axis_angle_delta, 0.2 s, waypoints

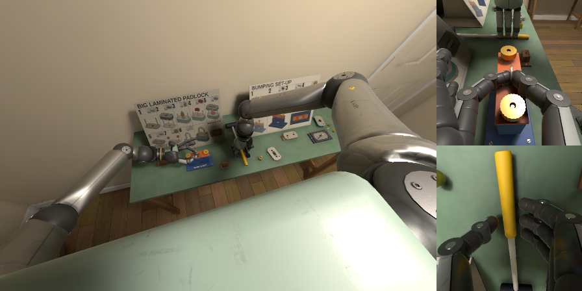R 465 -262 880, -1 -9 -100, 5 99 -9, 26, tips 0 -23 144, 23 20 146, 0 21 146, -23 22 146. L 484 -6 952, -10 -95 -31, -99 11 -4, 0, tips 0 10 143, 23 -78 145, 0 -3 144, -23 -78 145. Base. Head -16 58. Camera 122 -20 1600, 50 -15 -85, -28 -96 0

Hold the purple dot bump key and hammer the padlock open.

right position: 0.0 -0.1 -0.2; rotation: 0.85 -0.50 0.12 3.9; gripper: 2.7; thumb: 0.0 -0.1 0.1; index: 0.0 0.1 0.0; middle: 0.0 0.1 0.0; ring: 0.0 0.0 0.0
left position: -0.1 0.0 0.0; rotation: 0.34 0.33 -0.88 0.1; thumb: 0.0 -1.6 -0.8; index: 0.0 0.0 0.0; middle: 0.0 2.7 -1.8; ring: 0.0 0.0 0.0
base: 0.0 0.0 0.0
head: 0.1 -0.1
